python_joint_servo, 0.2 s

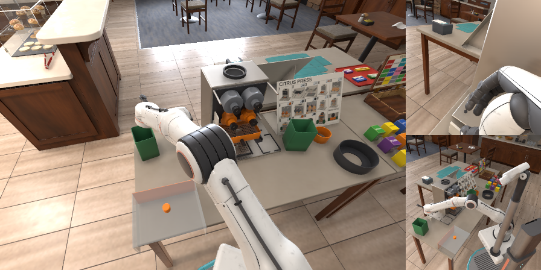R joints -55 57 63 -73 68 115, 648 553 117, 30 23 -92, 73 -68 7, 31, tips 21 41 177, 33 92 178, 9 93 178, -14 57 93, -30 56 84. Torso joints 501. Base. Camera 16 187 826, 63 23 -74, 34 -94 0
arm.servo_j([-0.959, 0.992, 1.096, -1.268, 1.194, 2.007])
arm.gripper.move(0.031)
arm.move_thumb(0.021, 0.041, 0.177)
arm.move_index(0.033, 0.092, 0.178)
arm.move_middle(0.009, 0.093, 0.178)
arm.move_ring(-0.014, 0.057, 0.093)
arm.move_little(-0.030, 0.056, 0.084)
torso.move(0.501)
base.move(0.000, 0.000, 0.000)

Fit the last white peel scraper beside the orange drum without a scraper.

arm.servo_j([-0.968, 1.053, 1.004, -1.273, 1.266, 2.074])
arm.move_thumb(0.022, 0.041, 0.177)
arm.move_ring(-0.015, 0.057, 0.093)
